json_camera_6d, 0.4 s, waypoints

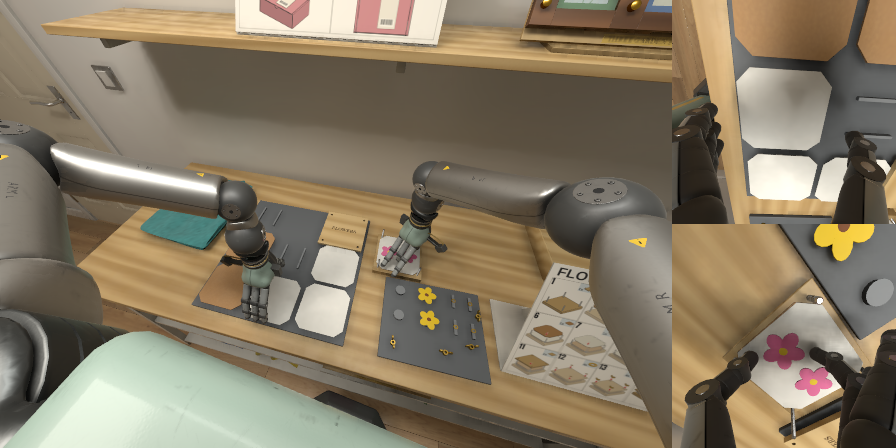R 234 91 780, 3 66 75, -77 50 -41, 59, tips 0 -39 145, 23 102 130, 0 37 146, -23 97 134. L -181 176 665, 0 66 75, 26 -73 64, 126, tips 0 81 142, 23 -80 143, 0 -80 144, -23 -79 143. Base. Head 19 49. Camera 690, 0 -66 -75
{"right": {"position": [0.234, 0.091, 0.780], "rotation": [0.642, 0.562, -0.522, -0.766, 0.497, -0.408], "gripper": 0.059, "thumb": [0.000, -0.039, 0.145], "index": [0.023, 0.102, 0.130], "middle": [0.000, 0.037, 0.146], "ring": [-0.023, 0.097, 0.134]}, "left": {"position": [-0.181, 0.176, 0.665], "rotation": [-0.966, -0.198, 0.169, 0.260, -0.727, 0.635], "gripper": 0.126, "thumb": [0.000, 0.081, 0.142], "index": [0.023, -0.080, 0.143], "middle": [0.000, -0.080, 0.144], "ring": [-0.023, -0.079, 0.143]}, "base": [0.000, 0.000, 0.000], "head": [0.329, 0.850]}

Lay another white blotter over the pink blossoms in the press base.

{"right": {"position": [0.234, 0.086, 0.773], "rotation": [0.642, 0.561, -0.522, -0.766, 0.497, -0.408], "gripper": 0.062, "thumb": [0.000, -0.041, 0.145], "index": [0.023, 0.102, 0.130], "middle": [0.000, 0.039, 0.146], "ring": [-0.023, 0.103, 0.129]}, "left": {"position": [-0.181, 0.176, 0.665], "rotation": [-0.966, -0.198, 0.168, 0.260, -0.727, 0.635], "gripper": 0.126, "thumb": [0.000, 0.082, 0.141], "index": [0.023, -0.080, 0.143], "middle": [0.000, -0.080, 0.144], "ring": [-0.023, -0.080, 0.143]}, "base": [0.000, 0.000, 0.000], "head": [0.328, 0.850]}
